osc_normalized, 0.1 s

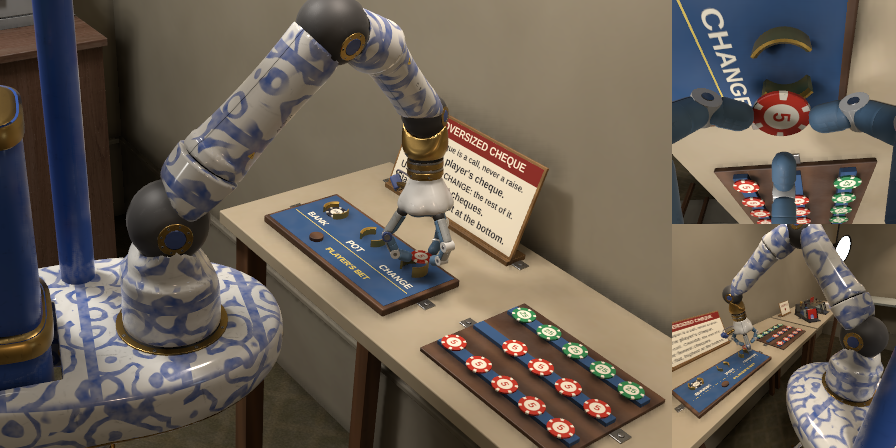R 505 112 46, 4 -20 -98, 94 -32 10, 40, tips 0 -31 132, 24 14 133, -22 13 132. Base. Camera -102 -1145 912, 29 82 -50, 95 -30 5

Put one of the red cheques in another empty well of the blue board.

[-0.037, 0.142, 0.001, -0.003, -0.003, 0.058, 0.46, 0.000, 0.000, 0.000, 0.000, 0.000, 0.000, 0.000, 0.000, 0.000, 0.000, 0.000, 0.000]
